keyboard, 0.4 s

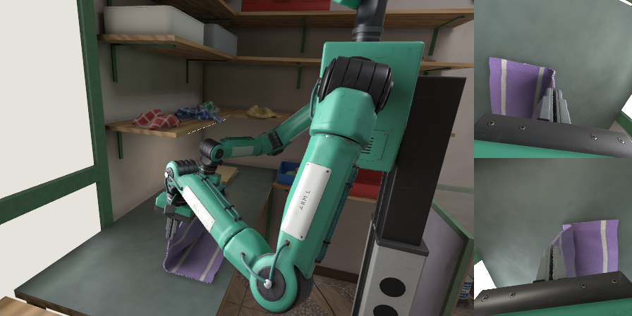R -122 450 942, -21 98 3, 95 21 -24, 3. L -175 451 694, -19 98 8, -96 -20 21, 3. Base. Camera 1387, 1 28 96, 100 -5 0

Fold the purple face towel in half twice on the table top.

R> d33 f25 s5 i2 j12 L> d34 f25 s9 i4 q1 j13
